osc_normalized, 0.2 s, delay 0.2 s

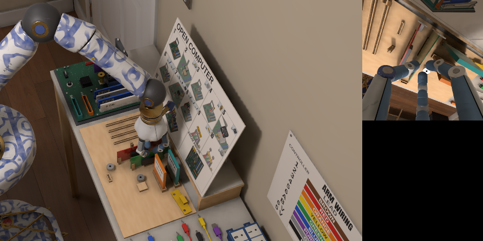R 526 -160 96, 0 0 -100, 0 -100 0, 14, tips 0 -15 147, 13 7 147, -13 7 147. Base. Camera 121 -1083 1516, 29 55 -78, 91 -40 6

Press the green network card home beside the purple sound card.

[0.000, -0.001, -0.034, 0.000, 0.000, 0.000, 0.81, 0.000, 0.000, 0.000, 0.000, 0.000, 0.000, 0.000, 0.000, 0.000, 0.000, 0.000, 0.000]
